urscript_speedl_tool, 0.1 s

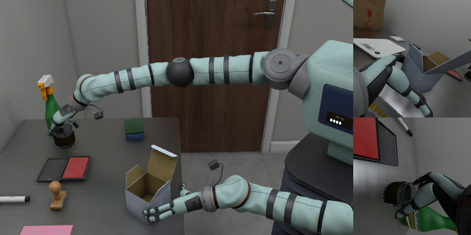R -394 620 950, -25 89 39, -85 -1 -53, 57, tips 13 -8 104, 13 86 105, 5 37 63. L -41 639 643, -68 38 63, 68 0 74, 81, tips 12 31 89, 18 -110 90, 3 -110 91. Camera 687, 0 52 86, 100 1 0

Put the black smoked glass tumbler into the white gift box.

speedl(in_tool([0.000, 0.000, 0.000, 0.00, 0.00, 0.00]), a=5) # right
rq_move(73) # right
set_thumb([0.000, 0.000, 0.000]) # right
set_index([0.000, 0.000, 0.000]) # right
set_middle([0.000, 0.000, 0.000]) # right
speedl(in_tool([0.000, 0.000, 0.000, 0.00, 0.00, 0.00]), a=5) # left
rq_move(0) # left
set_thumb([0.000, 0.000, 0.000]) # left
set_index([0.000, 0.000, 0.000]) # left
set_middle([0.000, 0.000, 0.000]) # left
